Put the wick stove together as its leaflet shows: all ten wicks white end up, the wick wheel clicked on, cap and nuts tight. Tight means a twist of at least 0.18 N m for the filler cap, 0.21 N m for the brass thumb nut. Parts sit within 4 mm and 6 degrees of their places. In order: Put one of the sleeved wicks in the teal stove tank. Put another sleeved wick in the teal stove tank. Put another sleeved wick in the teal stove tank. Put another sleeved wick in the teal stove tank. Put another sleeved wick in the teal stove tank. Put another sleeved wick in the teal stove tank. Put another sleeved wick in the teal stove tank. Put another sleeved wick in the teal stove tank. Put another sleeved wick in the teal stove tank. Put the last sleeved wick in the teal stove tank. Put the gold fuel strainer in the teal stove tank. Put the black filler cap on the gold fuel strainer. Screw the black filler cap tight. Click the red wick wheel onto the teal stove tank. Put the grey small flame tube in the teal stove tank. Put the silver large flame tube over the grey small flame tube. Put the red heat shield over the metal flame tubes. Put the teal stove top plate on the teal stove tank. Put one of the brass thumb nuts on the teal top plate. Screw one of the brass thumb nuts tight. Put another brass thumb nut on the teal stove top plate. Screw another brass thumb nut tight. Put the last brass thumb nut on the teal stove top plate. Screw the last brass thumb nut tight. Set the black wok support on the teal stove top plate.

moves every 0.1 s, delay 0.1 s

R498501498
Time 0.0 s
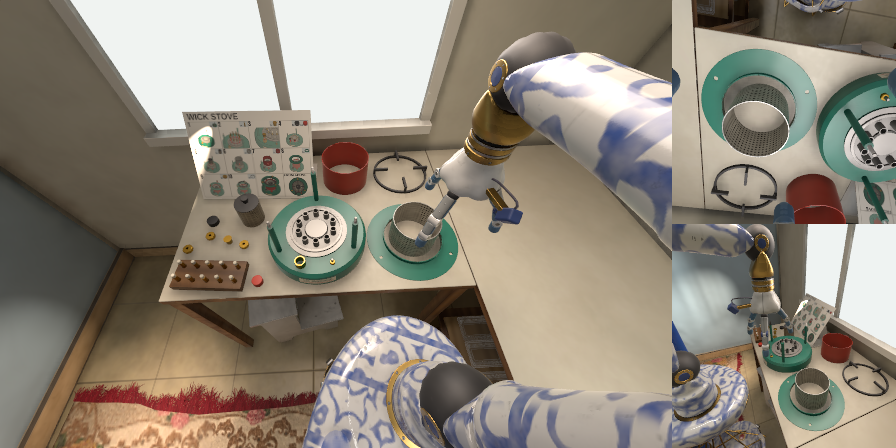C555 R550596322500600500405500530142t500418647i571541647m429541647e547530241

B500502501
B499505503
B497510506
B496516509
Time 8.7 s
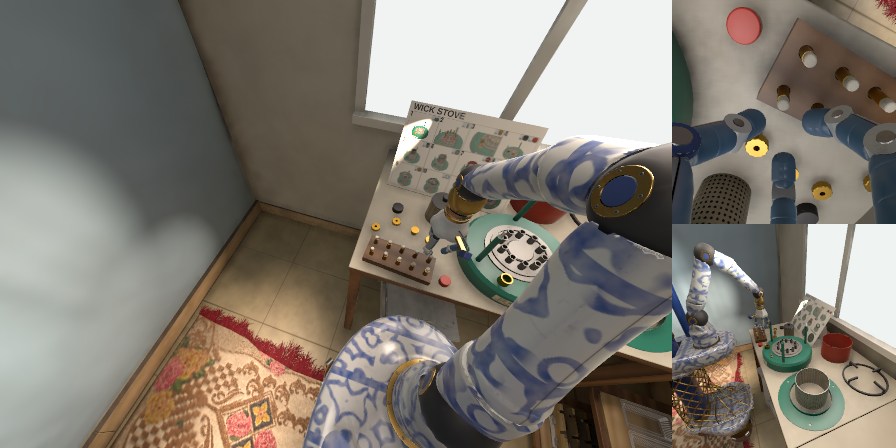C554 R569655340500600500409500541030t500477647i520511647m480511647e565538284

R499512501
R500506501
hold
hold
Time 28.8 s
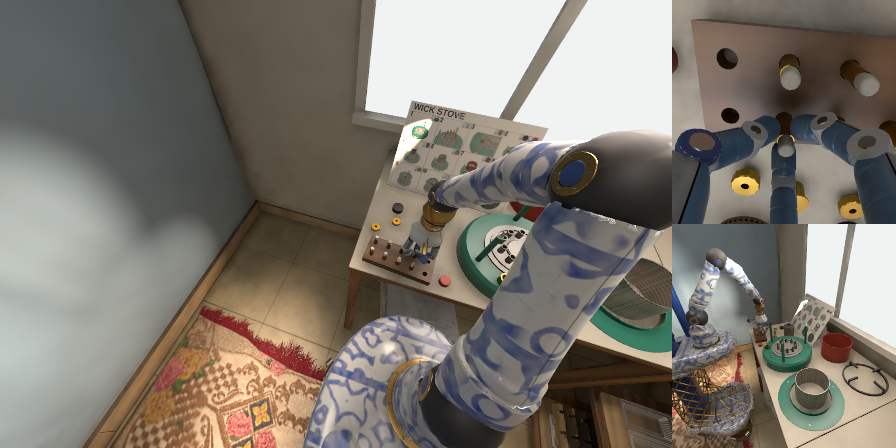C554 R560667344500600500434500575009t500489647i512507647m489506648e566543294

R500487501t500509494i487493492m513493491
R500477502t500511494i486492491m514492491
R501469502500501500500m513492492
R504461502500504500500
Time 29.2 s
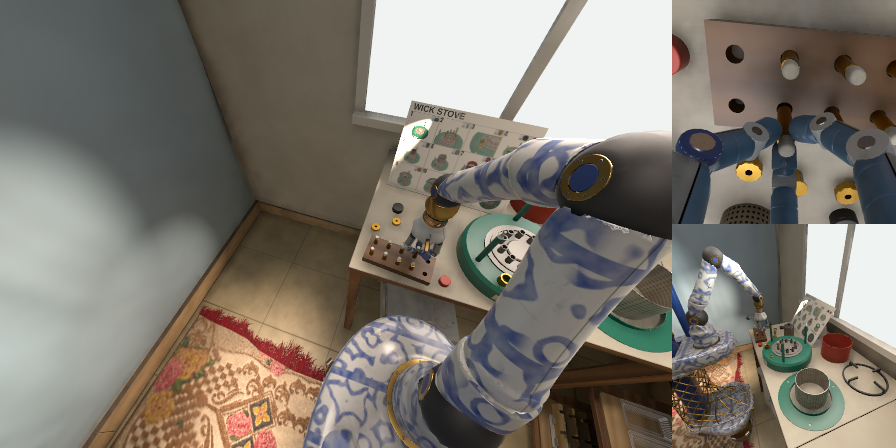C554 R560658343500600500434500575006t500490646i511506646m491506646e563539287

R507456504500507500500t500509495
R513455506499507500500
R520458508499507500500
R529465511499508500500
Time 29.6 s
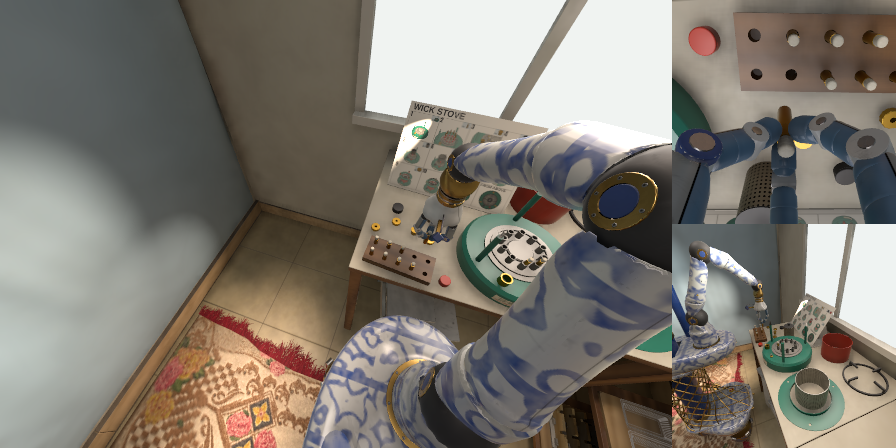C554 R565638345500600501441500581006t500489646i511506646m490505646e560535278

R537472513499508500500
R544479513500508500500
R547484510500508500500
R548487504500508500500e512502495
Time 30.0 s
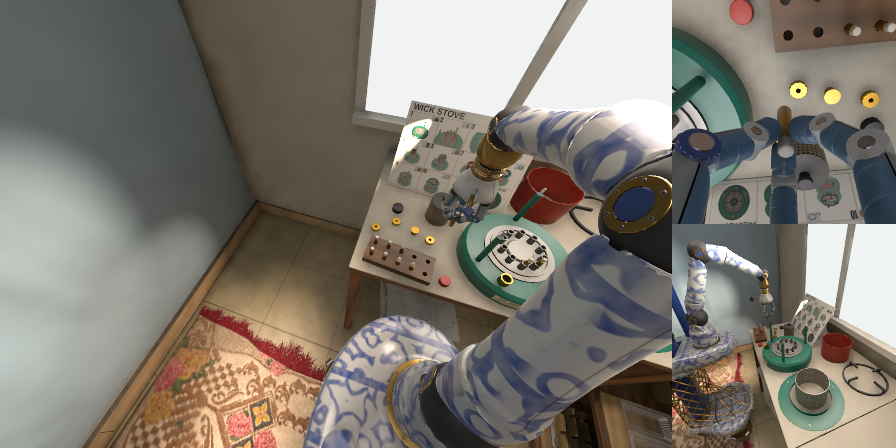C554 R582626350500600500451499587006t500489646i511506646m490505646e565536279

R548487499500507499500
R547487491500507499500
R543488484499508500500
R542493479499508500500
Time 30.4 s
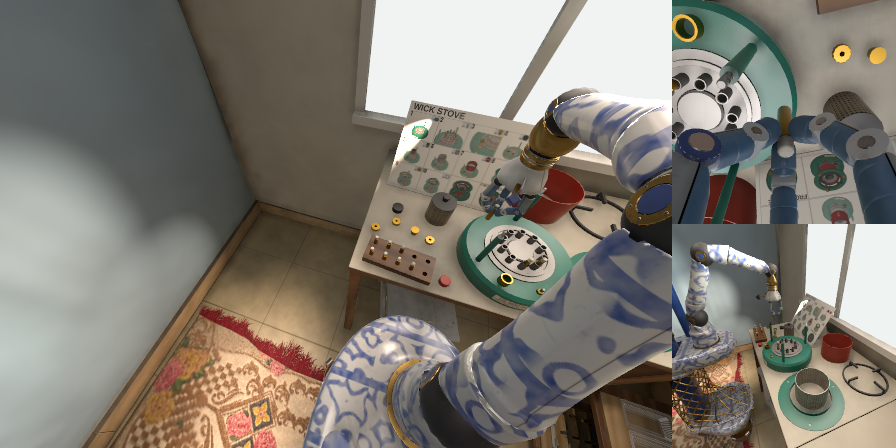C554 R603619347500600500462500592006t500489646i511506646m490505646e571537278

R541501477500507499500
R534518480500507499500
R525534484500508500500
R516541491500507500500
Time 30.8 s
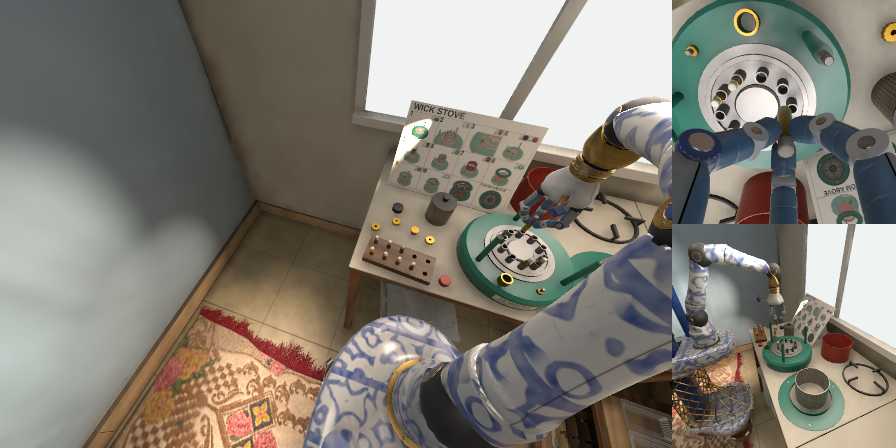C554 R619623338499600500473500596006t500489646i511506646m490505646e576539277

R508540496500506499500
R503534499
R501528500
R501520501
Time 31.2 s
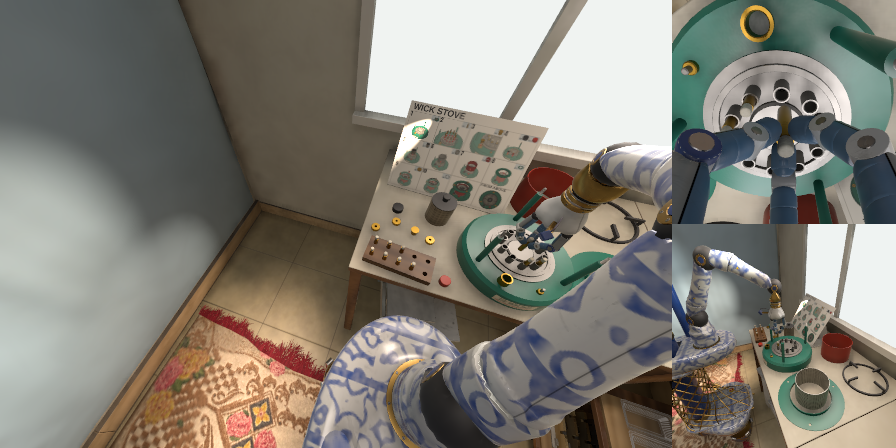C554 R623639335500600500480500598006t500489646i511506646m490505646e581542280

R500513502
R500507502
hold
hold
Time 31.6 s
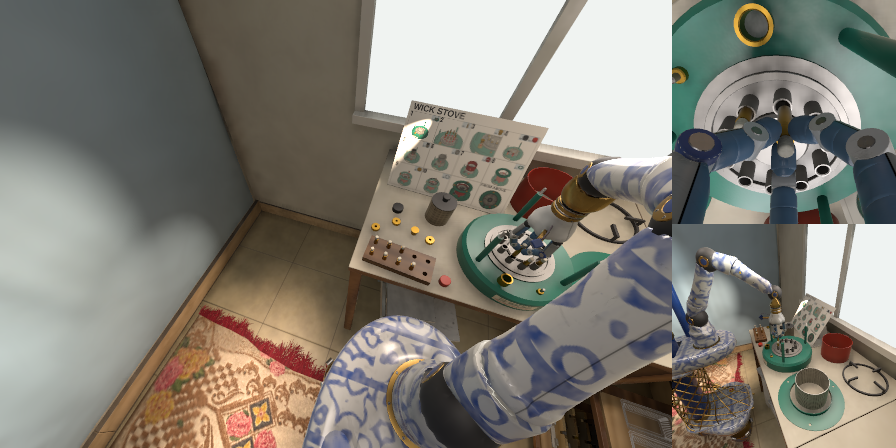C554 R623643335500600500480500598006t500489646i511506646m490505646e581543280

hold
R500502501499501500500
R500503500
R500504500
R500505501
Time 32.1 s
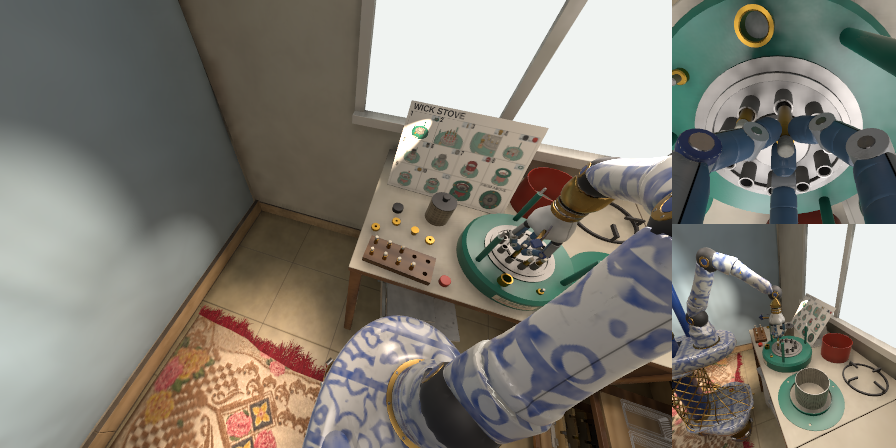C554 R623644335500600500481500598006t500489646i511506646m490505646e582543281

R500506501
R500507501
R500506501
R500506502
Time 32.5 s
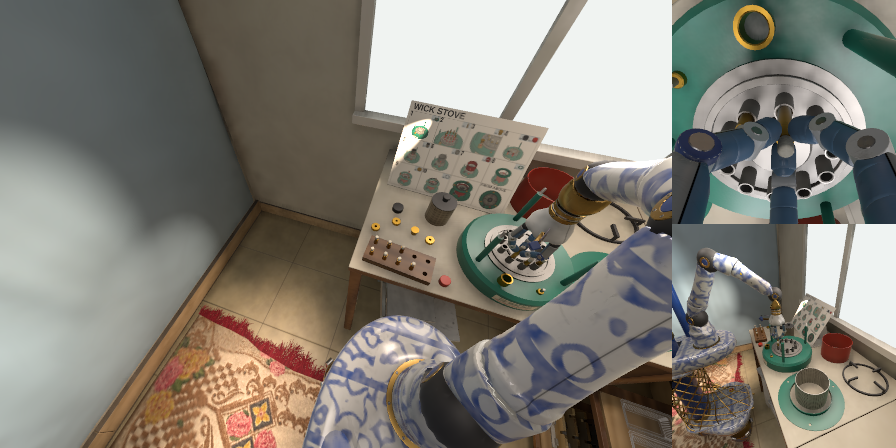C554 R623646335500600500481500598006t500489646i511506646m490505646e582543281

R500506502
R500506501
R500506501
R500506501
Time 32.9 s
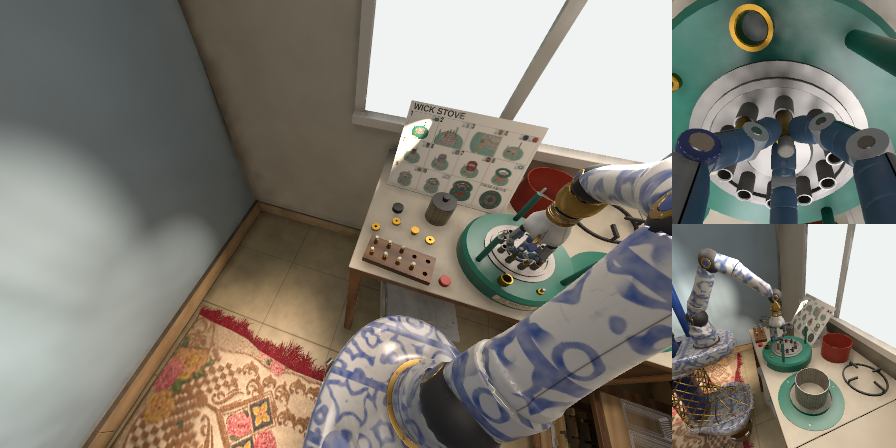C554 R623648335500600500481500598006t500489646i511506646m490505646e583544282

R500506502
R500506502
R500506501
R500506501
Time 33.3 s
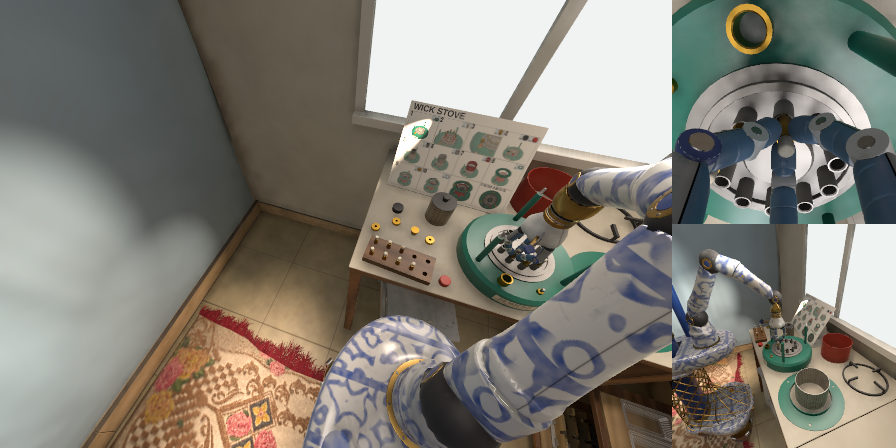C554 R623650335500600500481500598006t500489646i511506646m490505646e584545283

R500505502
hold
R500502501
hold
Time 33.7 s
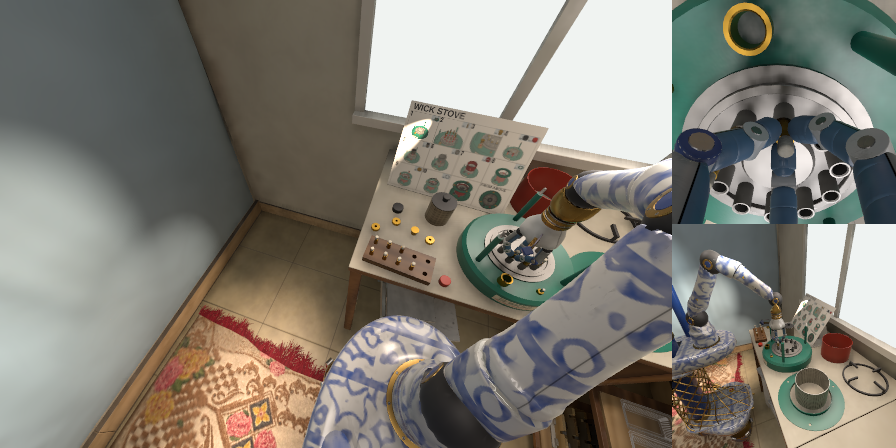C554 R623651335500600500481500598006t500489646i511506646m490505646e584545283

hold
R500501502t500505498i493497497m506496497
Rt500499500i499500500m501500500
Ri501500500m499500500
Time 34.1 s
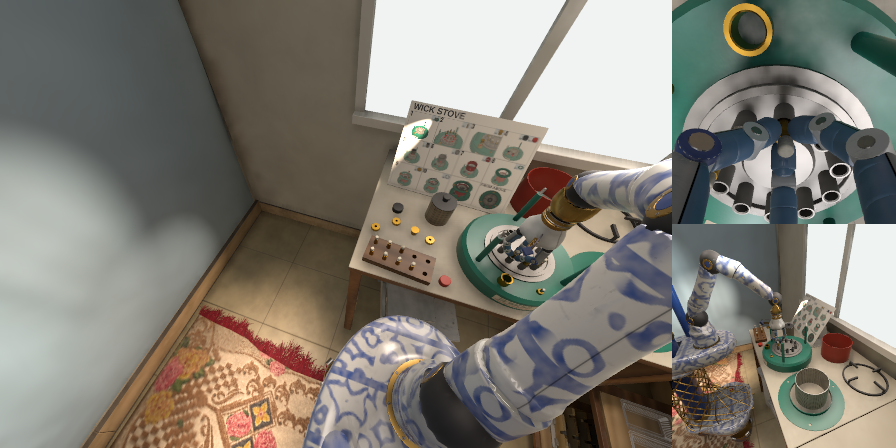C554 R623651335500600500481500598007t500489646i511506646m490505646e584545283

R500500501t500499500i501501500m499501500
R500495501t500498499i502501499m498501499
R500487501t500497499i502501499m498502499
R500477501500499500500t500492500i506504500m493504500
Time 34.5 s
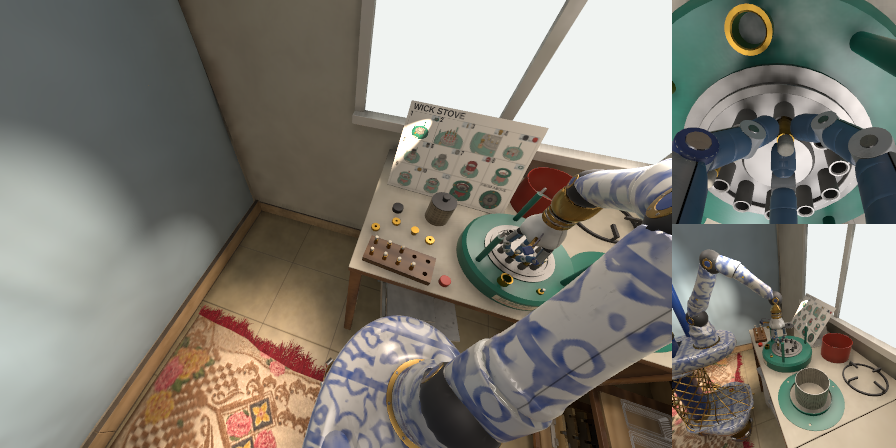C554 R623650335500600500481500598011t500487646i513507646m489506647e583545282

R499469502500498500500
R497460502499495500500i504503501
R494455501499493500500
R487455501500492501500
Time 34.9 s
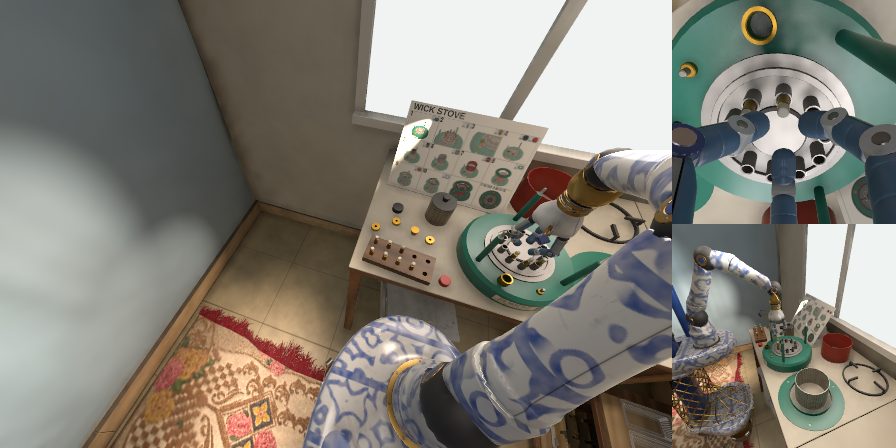C554 R622636335501600500477500597025t500479646i518510646m483510647e579541278

R479458501499491501500
R468468501499490500500
R458481502500491500500
R453495501499491501500
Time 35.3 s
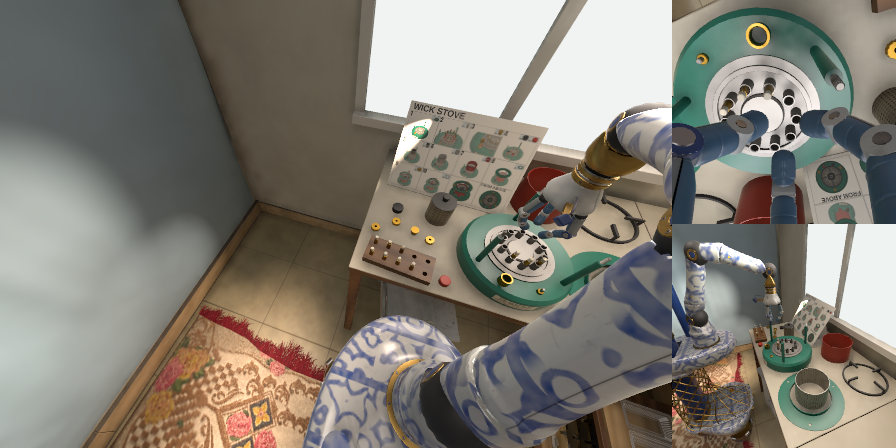C554 R613617335501600500463500593026t500479646i518511647m482510647e569535272

R451508501499491501500
R453517501500491501500
R454521501500491501500
R456524502499491500500
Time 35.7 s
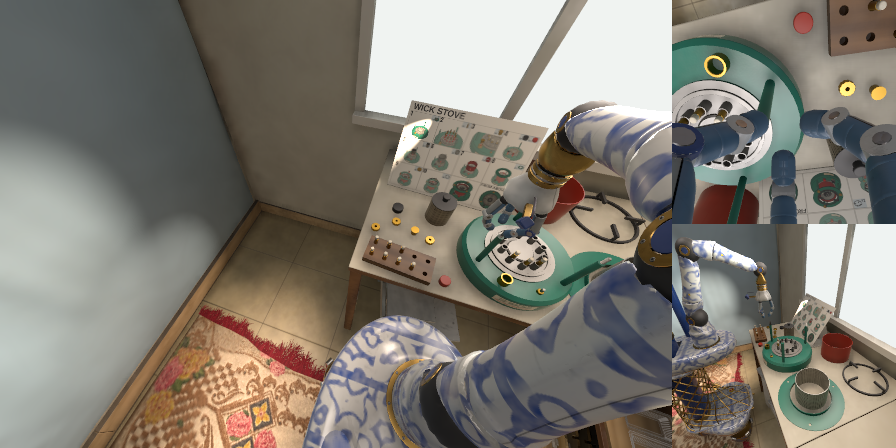C554 R589620334501600500449500586026t500479646i518511647m482510647e557531267

R457527502499491500500
R458530501500491501500
R461532501500491501500
R465536501500491501500
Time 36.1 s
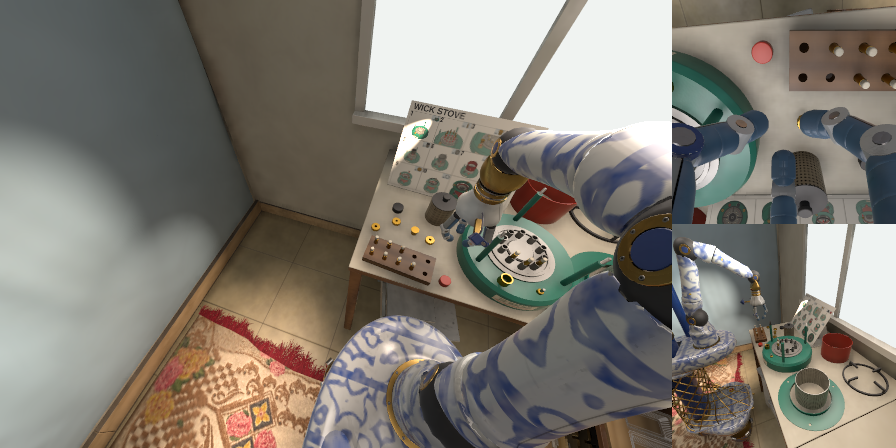C554 R572630334501600499439501579026t500479646i518511647m482510647e555531267

R469539501500491501500
R476539501500492500500
R483538502500493500500e507503511
R490534502
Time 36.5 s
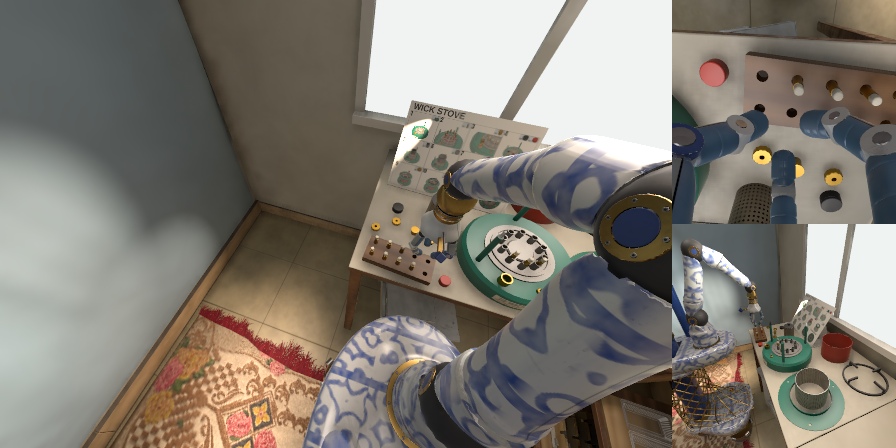C554 R558649333501600499428502570026t500479646i518511647m482510647e559534277

R495528501501499501500
R497519501
R499513501
R500507502
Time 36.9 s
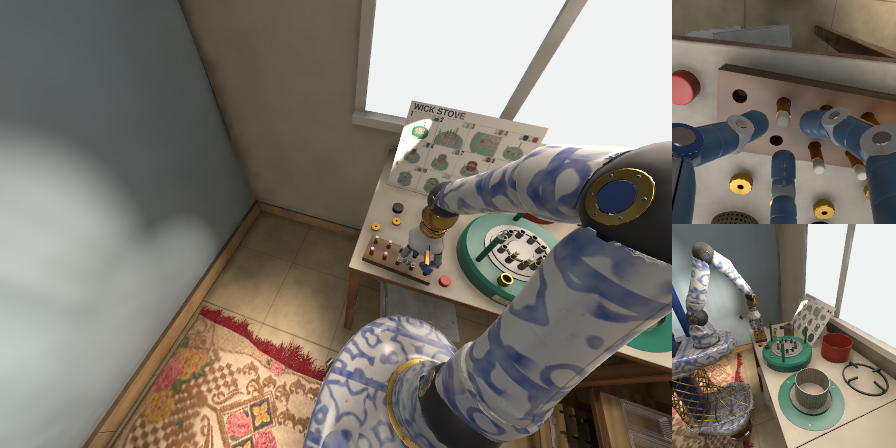C554 R556659333500600499427501568026t500479646i518511647m482510647e562537283

hold
hold
hold
R500510502500499500500t500503500i498499500m503499500
R500518502t500505500i496498500m505498500
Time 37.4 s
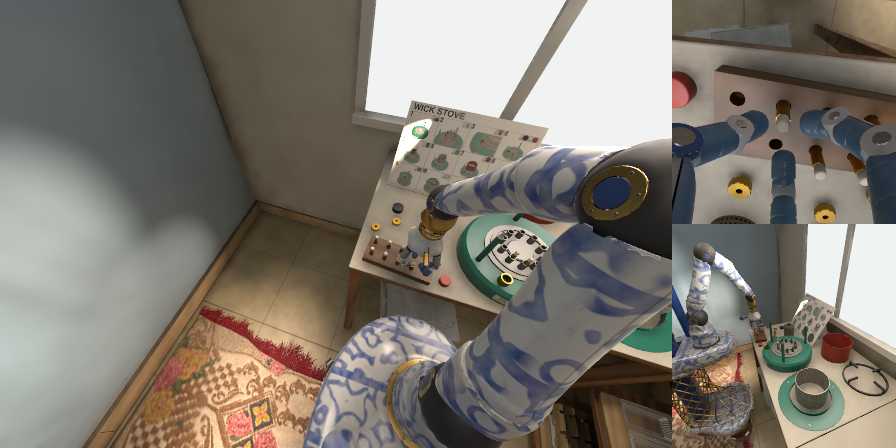C554 R556660333500600500427500568026t500479646i518511647m482510647e563538285

R501517502
R500513501t500505500i496497500m505497500
Rt500505500i496497500m505497500
Rt500505500i496497500m505497500
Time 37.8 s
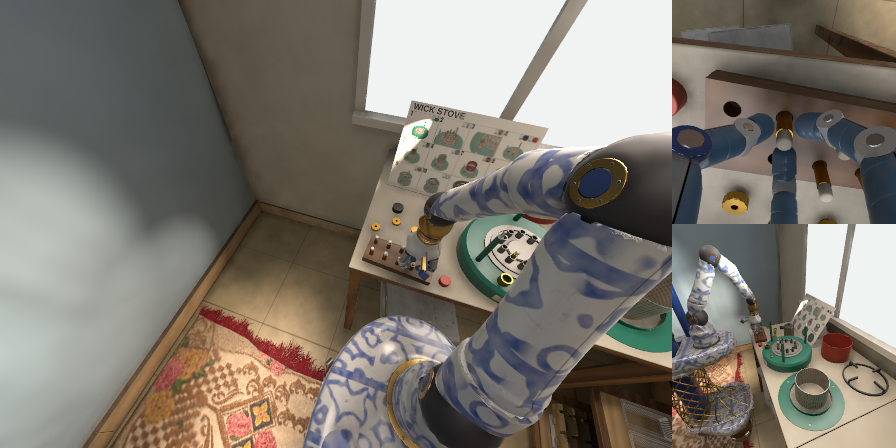C554 R556666333500600500426500567016t500484646i515509647m486508647e564540289

Rt500505500i495498500m505497500
Rt500505500i495497500m505497500
R500495502t500503498i495497497m505497497
R500486502t500507496i490494493m510494493
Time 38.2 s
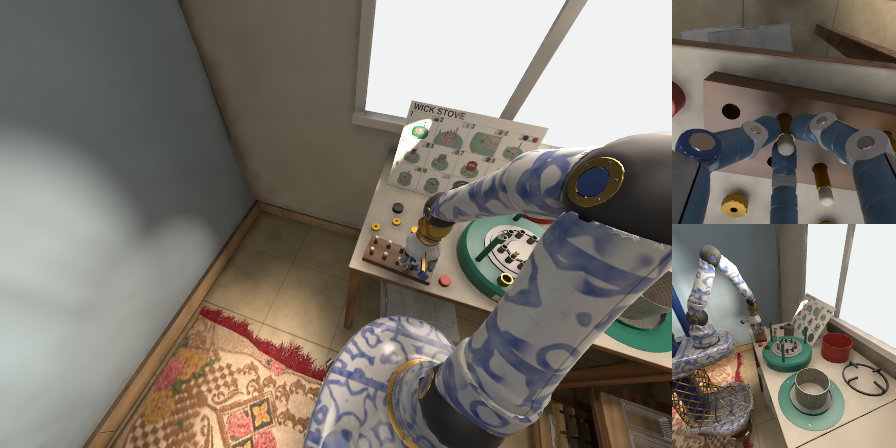C554 R556666333500600500426500568009t500488647i512507648m490506648e564540289

R500476502500499500500t500510493i485492490m515491489
R502467503i486492491m514492491
R508459506500497500500i487493492m513493492
R515455510499495500500
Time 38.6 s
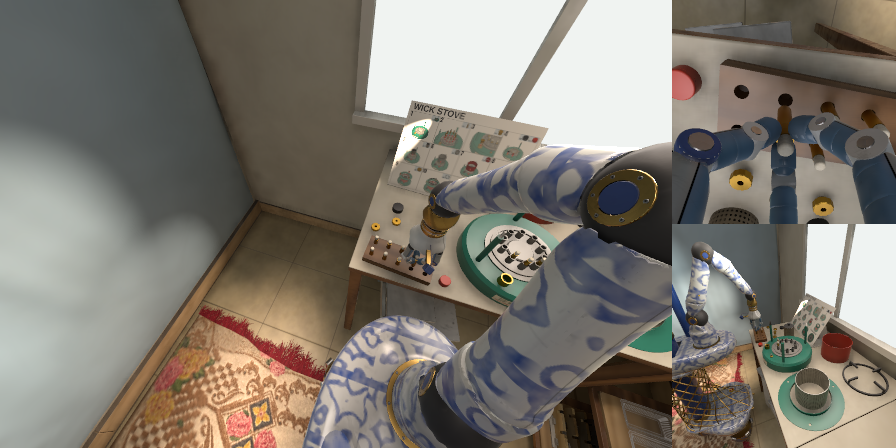C554 R557653334500600500425500566006t500489646i511506646m491505646e560534277

R523458517499494500500
R530465522499494500500
R538472525499494500500
R543478525500494500500
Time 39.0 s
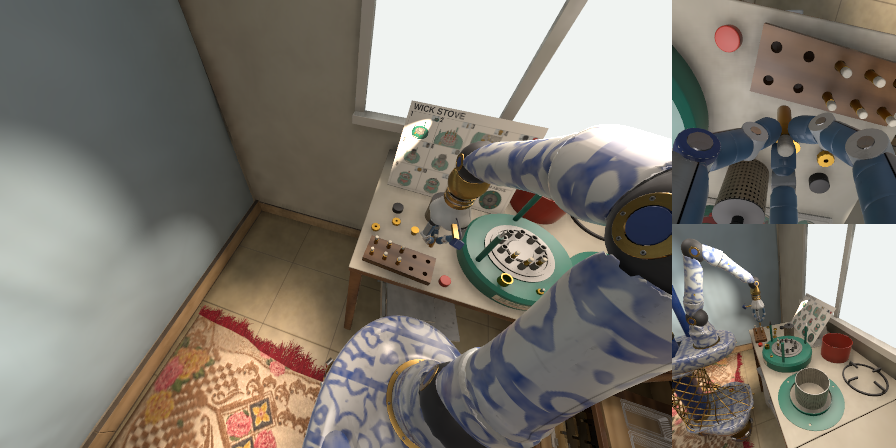C554 R568635341500600500419500559006t500489646i511506646m491505646e561534274

R546481522500494500500
R548481516500494499500
R550481508500495499500
R550482501500495500500
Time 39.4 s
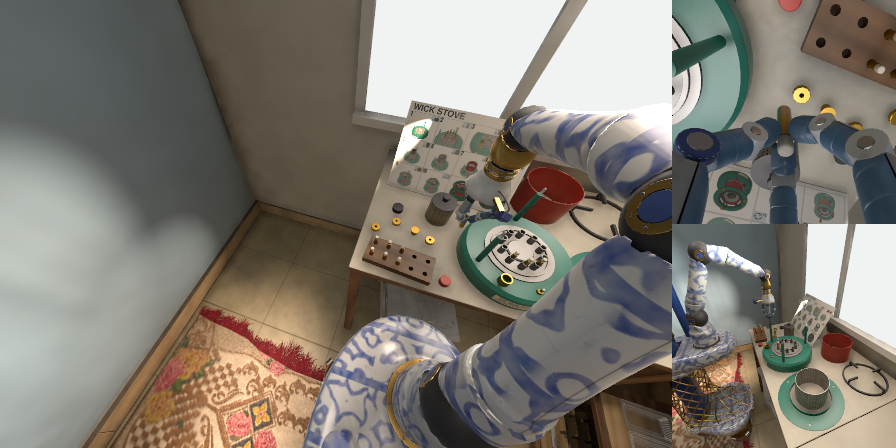C554 R588625349500600500414500551006t500489646i511506646m491505646e569537278

R550485495500494500500
R550490491500494499500
R544508489499494499500
R538527490499494499500
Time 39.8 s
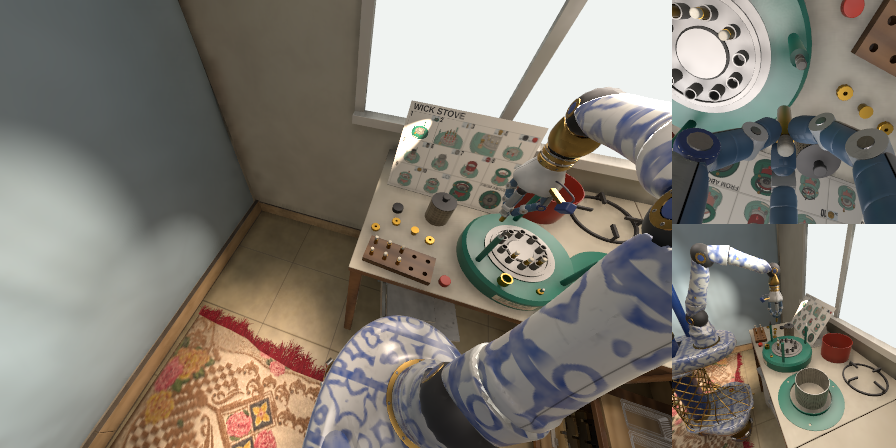C554 R611619346500600500410500544006t500489646i511506646m491505646e577540278

R526538494500495499500e515505495
R513542498500496500500
R505538500500497500500
R502531501
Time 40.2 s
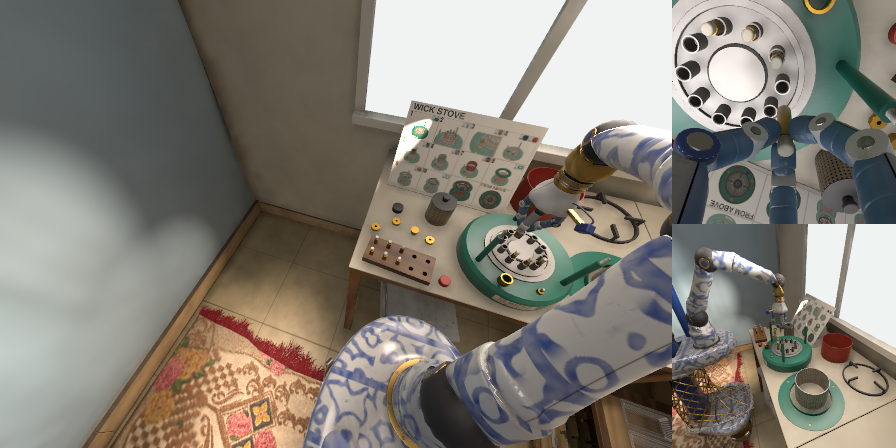C554 R620636343499600499407500537006t500489646i511506646m491505646e586545280

R500521501
R500514502
R500508502t500509496i488492493m514494492
hold
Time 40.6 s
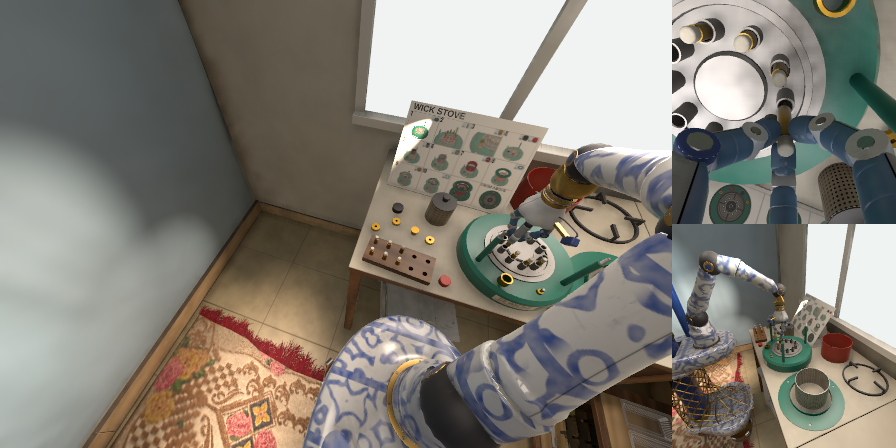C554 R621644343500600500407500536006t500489646i511506646m491505646e587546282

hold
hold
R499502501
R499503501
